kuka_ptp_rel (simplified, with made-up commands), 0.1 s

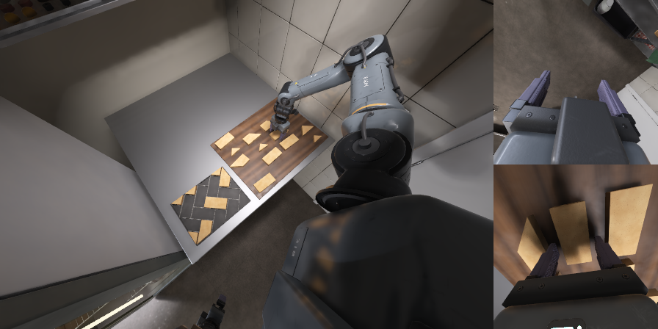R joints 51 86 -101 87 -41 0 26, 262 -612 38, 0 0 -100, -90 43 0, 69. L joints -46 1 -4 130 16 -83 -13, 170 250 37, 0 0 -100, 0 -100 0, 94. Torso joints 613. Base. Head -64 67. Camera 185 -52 842, 17 -35 -92, -90 -43 0

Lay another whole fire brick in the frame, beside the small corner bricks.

R: GRIP(42.6)
